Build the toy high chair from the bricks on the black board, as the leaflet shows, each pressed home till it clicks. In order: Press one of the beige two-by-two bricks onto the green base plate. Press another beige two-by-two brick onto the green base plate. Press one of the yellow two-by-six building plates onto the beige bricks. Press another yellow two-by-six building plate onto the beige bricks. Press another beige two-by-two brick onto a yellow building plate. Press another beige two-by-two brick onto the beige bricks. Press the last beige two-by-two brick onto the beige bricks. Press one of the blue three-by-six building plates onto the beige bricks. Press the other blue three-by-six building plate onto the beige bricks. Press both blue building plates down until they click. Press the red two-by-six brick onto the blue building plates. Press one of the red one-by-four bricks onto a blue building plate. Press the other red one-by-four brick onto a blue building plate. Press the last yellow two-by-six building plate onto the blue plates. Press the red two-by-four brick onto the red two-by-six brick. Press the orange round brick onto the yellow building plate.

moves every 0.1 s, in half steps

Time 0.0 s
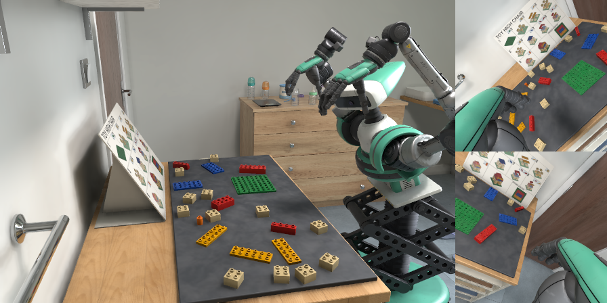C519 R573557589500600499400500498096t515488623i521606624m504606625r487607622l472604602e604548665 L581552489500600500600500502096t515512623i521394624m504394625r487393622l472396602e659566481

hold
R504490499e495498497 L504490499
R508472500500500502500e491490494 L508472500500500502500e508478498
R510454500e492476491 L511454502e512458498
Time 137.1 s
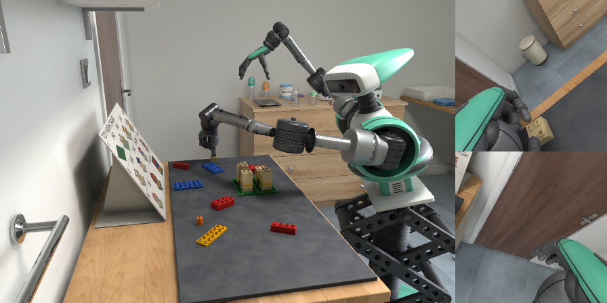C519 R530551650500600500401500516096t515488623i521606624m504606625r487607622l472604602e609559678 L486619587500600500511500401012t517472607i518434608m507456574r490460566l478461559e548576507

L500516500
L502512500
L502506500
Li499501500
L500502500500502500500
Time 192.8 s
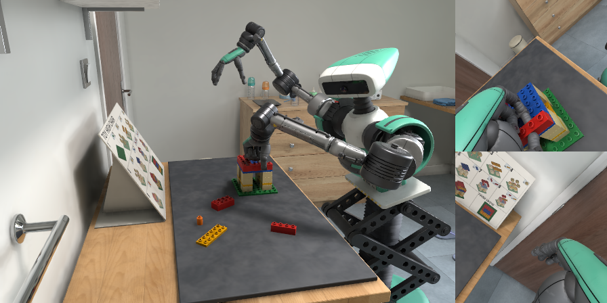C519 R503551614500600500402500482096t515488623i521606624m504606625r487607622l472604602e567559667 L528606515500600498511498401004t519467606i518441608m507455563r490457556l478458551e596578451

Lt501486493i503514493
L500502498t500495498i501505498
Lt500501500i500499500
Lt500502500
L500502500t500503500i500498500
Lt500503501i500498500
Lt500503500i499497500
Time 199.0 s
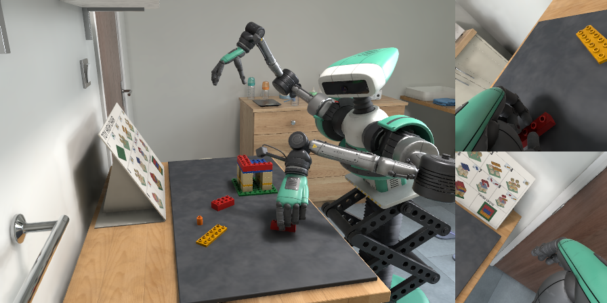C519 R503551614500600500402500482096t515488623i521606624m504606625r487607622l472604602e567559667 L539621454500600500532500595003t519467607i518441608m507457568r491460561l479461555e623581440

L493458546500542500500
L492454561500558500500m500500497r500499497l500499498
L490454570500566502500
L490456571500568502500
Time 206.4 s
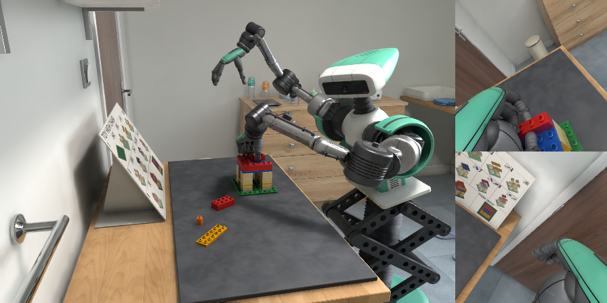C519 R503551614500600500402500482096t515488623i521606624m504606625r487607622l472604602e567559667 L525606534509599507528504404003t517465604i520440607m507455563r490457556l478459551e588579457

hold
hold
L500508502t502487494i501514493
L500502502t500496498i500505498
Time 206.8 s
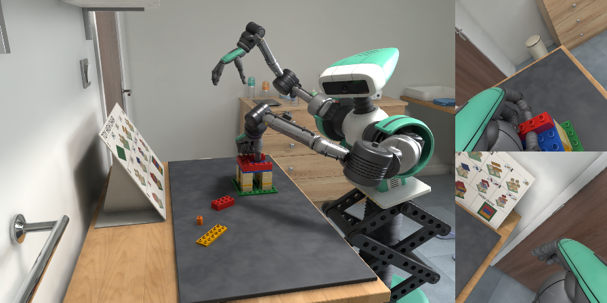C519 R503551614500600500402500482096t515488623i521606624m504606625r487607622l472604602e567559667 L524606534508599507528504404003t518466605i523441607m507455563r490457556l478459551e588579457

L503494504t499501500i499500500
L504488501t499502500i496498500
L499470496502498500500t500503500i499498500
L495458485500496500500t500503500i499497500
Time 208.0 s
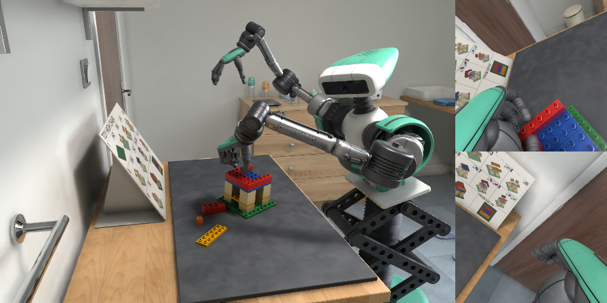C519 R503551614500600500402500482096t515488623i521606624m504606625r487607622l472604602e567559667 L509600491503600505561502421011t516471605i519434607m507455564r490457557l478459551e596577451

L456528376495468503500l500500501e505508495
L456528378495470503500t500501501i499500501m500501505r500502504e502506500
L459536380494470501500t501501501r500501504l500502505e491508504
L457538382494470501500m500500506r500501503l500501504e482508510
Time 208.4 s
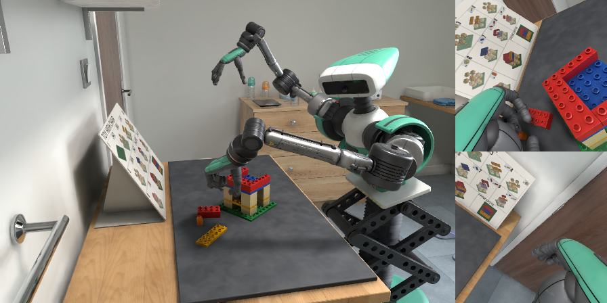C519 R503551614500600500402500482096t515488623i521606624m504606625r487607622l472604602e567559667 L501605469502600503575501434011t517471606i518434608m507456568r490459560l478459553e596578450

L456544389495472503500i499500500m500501505r500500502l500501502e476510513
L463546401495476503500m500501505r500500502l501500502
L476546434496484501500r500500502
L485538466496490501500r500500502
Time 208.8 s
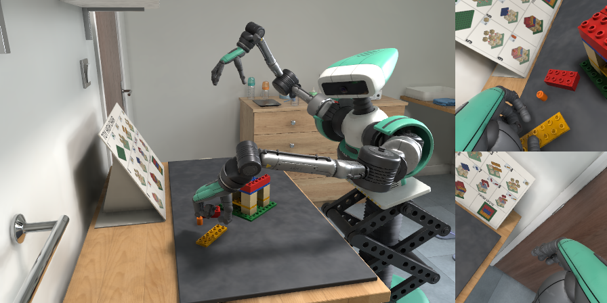C519 R503551614500600500402500482096t515488623i521606624m504606625r487607622l472604602e567559667 L493616448501600501585500448011t517471606i517434608m507457574r490459563l479460557e591581453

L494524489r500500502l500500502
Lt500501501r500500502
Lr500500502
hold
Lr500501501l501501501
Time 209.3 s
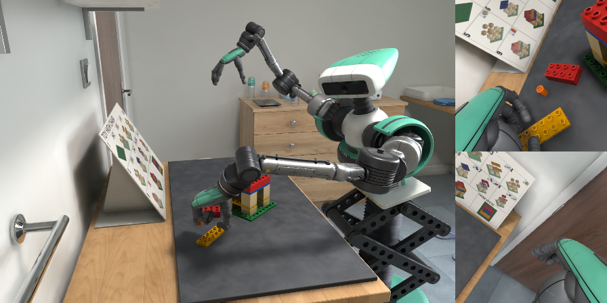C519 R503551614500600500402500482096t515488623i521606624m504606625r487607622l472604602e567559667 L493618447500600500586499449011t517472607i517434608m507457574r490459565l478460559e591582453

Lr500501501
L498506502
L495518505500502502500
L495528505
L496528503500502500500
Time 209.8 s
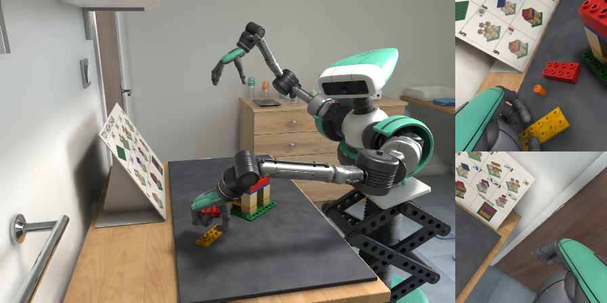C519 R503551614500600500402500482096t515488623i521606624m504606625r487607622l472604602e567559667 L492621448500600500585500448012t517472607i517434608m507457574r490460566l479461560e591584453

L500524500
L500516500
hold
hold
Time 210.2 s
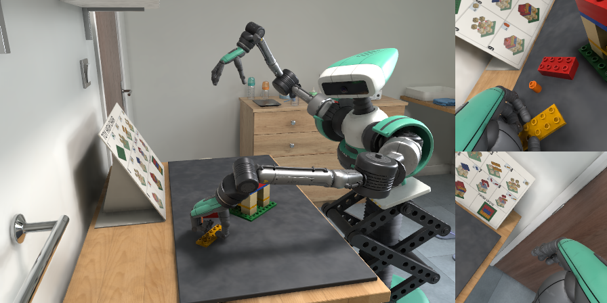C519 R503551614500600500402500482096t515488623i521606624m504606625r487607622l472604602e567559667 L492624448500600500585500447012t517472607i517434607m507457574r490460566l479461560e591585453

hold
Lt500495500i500505501
hold
L502502500i500505500
Lt500501499i500501499
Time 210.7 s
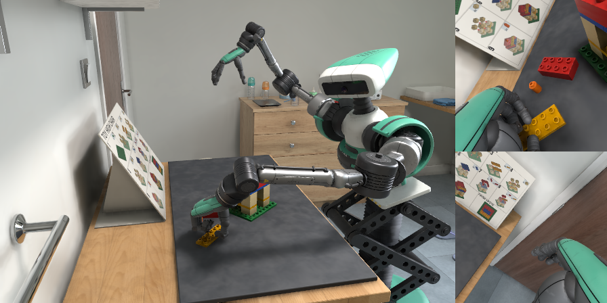C519 R503551614500600500402500482096t515488623i521606624m504606625r487607622l472604602e567559667 L492624448500600500585500447007t517469607i518438608m507457574r490460566l479461560e591585453

Lt501497497i501505497m500500499r500500499l500499499
Lt502492496i502509496m500500497r500500497l500500497
Lt502489495i502511495l501500497
Lm500500497r500500497l501500497
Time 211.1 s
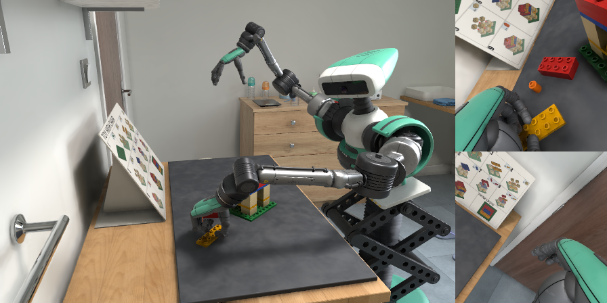C519 R503551614500600500402500482096t515488623i521606624m504606625r487607622l472604602e567559667 L492624448500600500585500447007t517469606i518438608m507457571r490460563l479461557e591585453

L500494500t501488495i502512495m500500497r500500497l501499497
L500482500m500500497r500500497
L503456504500498500500t501490495i502511495m500500497r500500497l500500498
L506428509500494500500t501493497i501507497m500500497r500500497l500500498
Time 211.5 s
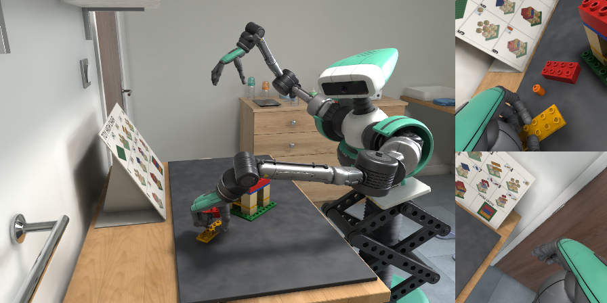C519 R503551614500600500402500482096t515488623i521606624m504606625r487607622l472604602e567559667 L492621448500600500585500448007t517470607i518438608m507457568r490460560l479460554e591584454

L513406524500480500500t501495497i501506497m500500497l500500498e530458488
L528400547500460500500m500500497r500499498l500499498
L541410567500444500500t500494497m500499498
L549436580502434500500t501493496i502508496m500499498
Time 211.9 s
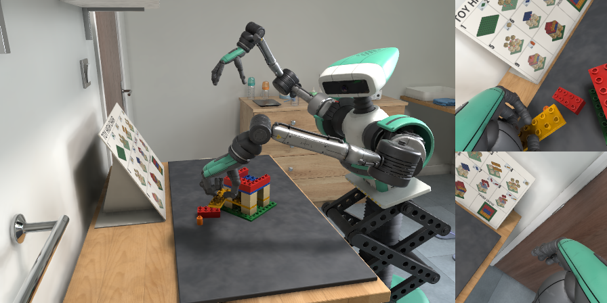C519 R503551614500600500402500482096t515488623i521606624m504606625r487607622l472604602e567559667 L498601458500600499597499476007t517469607i518438608m507456564r491459557l479459552e600576449

L551456585502428500500t501492496i502509495m500499499r499499499l500499499
L551472587502426500500t501490495i502510494
L551480587502426500500t501489495i502511494r499499499e511468504
L551488587502426498500t501488494i502512493r500498499e495462513
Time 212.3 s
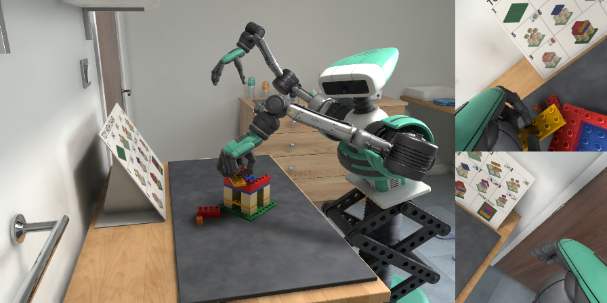C519 R503551614500600500402500482096t515488623i521606624m504606625r487607622l472604602e567559667 L509595475500600500596500528008t518470607i518438608m507455563r490458556l478459551e607571446

L551494587502426498500
L551500587502426498500
L547508578500434498500
L537514562499448496500
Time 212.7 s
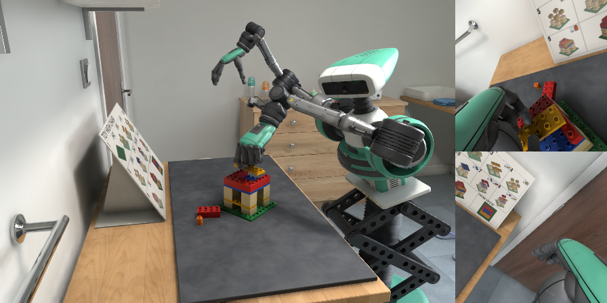C519 R503551614500600500402500482096t515488623i521606624m504606625r487607622l472604602e567559667 L518595491499600500572501569008t518470607i518438608m507455563r490457556l478459551e601564452

L525516542501466496500
L512510520501482496500
Lt500489495i502511494
Lt500493496i501508496m500499499
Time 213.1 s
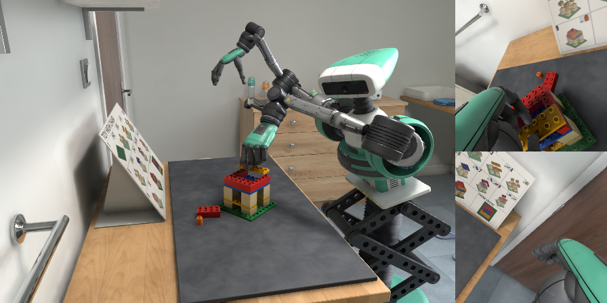C519 R503551614500600500402500482096t515488623i521606624m504606625r487607622l472604602e567559667 L521597495501600500563500577008t517470607i518438608m507455563r490457556l478459551e597562455

Lt500495497i501506497
L500500500500502500500
L501504496498504500500
L503506493498506500500
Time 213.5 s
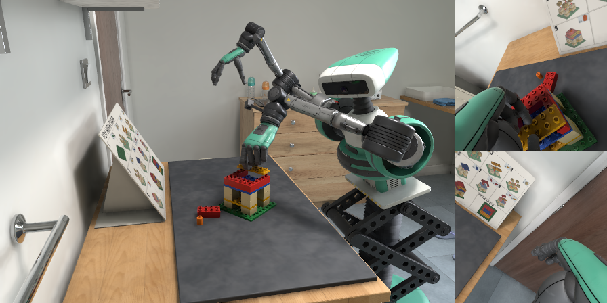C519 R503551614500600500402500482096t515488623i521606624m504606625r487607622l472604602e567559667 L521598495501600499565500576008t517470607i518438608m507454562r490457556l478459551e597563455

hold
L502504500
hold
L502504500
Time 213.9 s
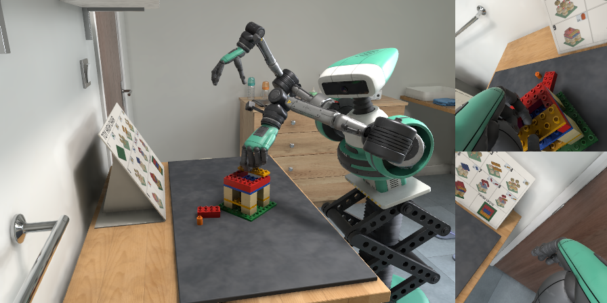C519 R503551614500600500402500482096t515488623i521606624m504606625r487607622l472604602e567559667 L521598494501600499566500575008t517469607i518438608m507454562r490457556l478459551e598563454

L502504500
L502510500502500500500
L500522500505500497500t500494497i502507496e502504498
L500532498507500494500t500493497i502508496e502504498
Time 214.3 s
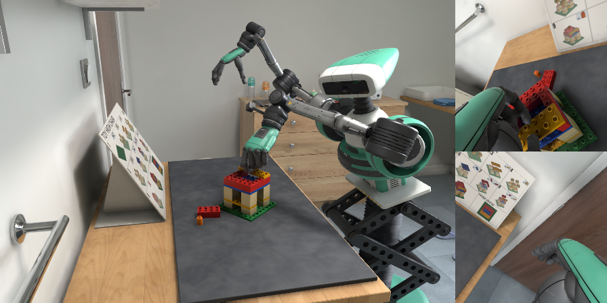C519 R503551614500600500402500482096t515488623i521606624m504606625r487607622l472604602e567559667 L521600494501600501566499575008t518469606i518438607m507454562r490457556l478459551e598564453

L498536498507500492500t500492496i502509496e499510496
L498540498501500496500t500490496i501510497
L498540500487500505500t501489496i502512497
L500540502485500507500t501488496i502513497
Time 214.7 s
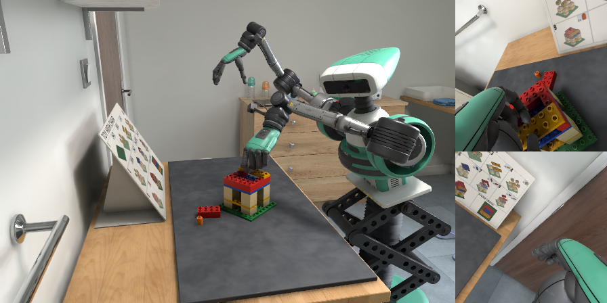C519 R504551615500600500402500482096t515488623i521606624m504606625r487607622l472604602e567559667 L522600494498600500565502576008t518469605i518437606m507454562r490457556l478459551e599564453

L498540498497500496500
L495532497507502486500
L495516497506502489500
L496506499501500494500
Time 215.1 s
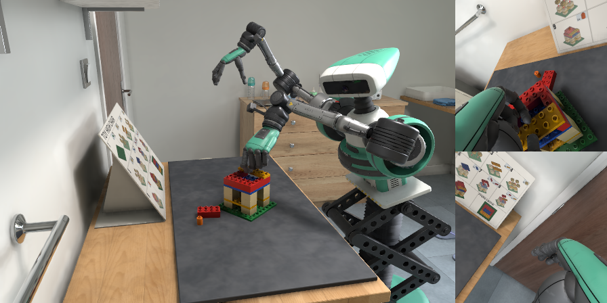C519 R503551615500600500402500482096t515488623i521606624m504606625r487607622l472604602e567559667 L521600494499600500566501575008t518469606i518438607m507454562r490457556l478459551e598564453

L498506500
hold
hold
hold
L498514500503500495500
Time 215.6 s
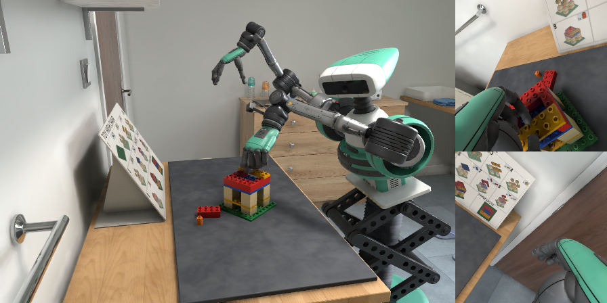C519 R503551614500600500402500482096t515488623i521606624m504606625r487607622l472604602e567559667 L521600494500600499565500576008t518470607i518438608m507454562r490457556l478459551e598564453

L498520500505500493500
L498528498507502492500
L498536498505502493500
L498544500494500501500
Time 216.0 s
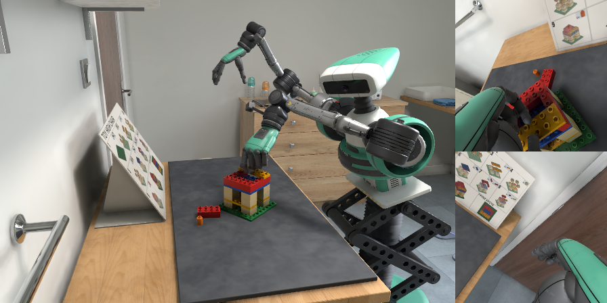C519 R503551615500600500402500482096t515488623i521606624m504606625r487607622l472604602e567559667 L521600494501600503566497575008t518470607i518438607m507454562r490457556l478459551e598564453

L500550502483500508500
L498550500494500499500
L495548497509500486500e499510496
L495548497507500486500
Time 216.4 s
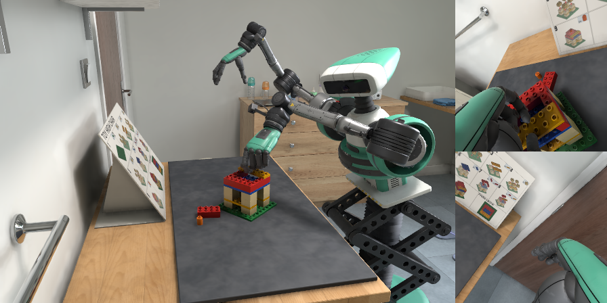C519 R504551615500600500402500482096t515488623i521606624m504606625r487607622l472604602e567559667 L522600494498600500565502576008t517469605i518436605m507454562r490457556l478459551e598564453

L498544498497502495500
L498526498
L496508499
L496506499501500494500
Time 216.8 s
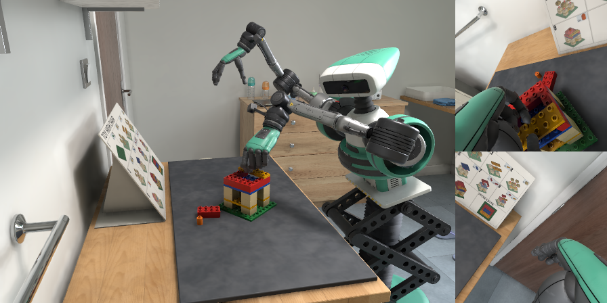C519 R503551615500600500402500482096t515488623i521606624m504606625r487607622l472604602e567559667 L521600494499600499566502575008t518469606i518438607m507454562r490457556l478459551e598564453

L498508500501500496500
hold
hold
L498514500503500495500
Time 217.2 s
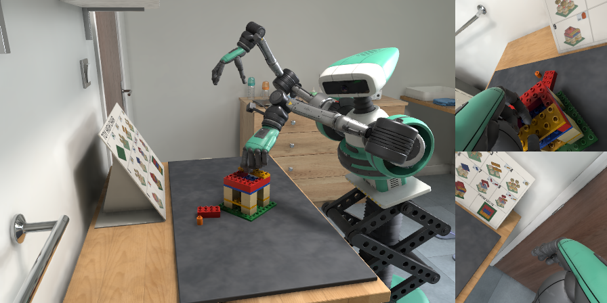C519 R503551614500600500402500482096t515488623i521606624m504606625r487607622l472604602e567559667 L521600494500600499566501575008t518470607i518438608m507454562r490457556l478459551e598564453

L498520500507500492500
L498528498509500492500
L498534498
L498542502492500502500
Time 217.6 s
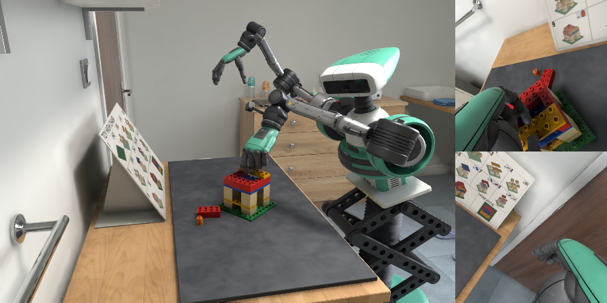C519 R504551615500600500402500482096t515488623i521606624m504606625r487607622l472604602e567559667 L521600494501600503565497576008t518470607i518438607m507454562r490457556l478459551e598564453

L500550502483500508500
L498550500494502499500
L495548497509502486500
L495548497507500486500e498508498
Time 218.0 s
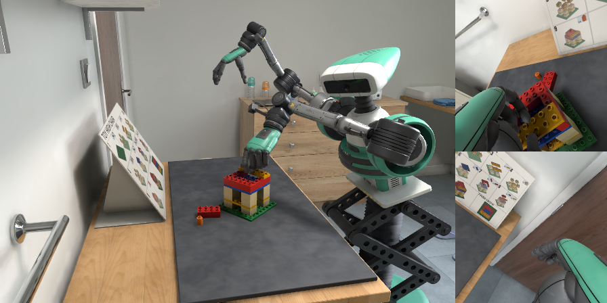C519 R504551615500600500402500482096t515488623i521606624m504606625r487607622l472604602e567559667 L522600494498600500566502575008t518469605i518436606m507454562r490457556l478459551e598565453

L498544498497500495500
L498526498
L496508499
L496506499503500493500
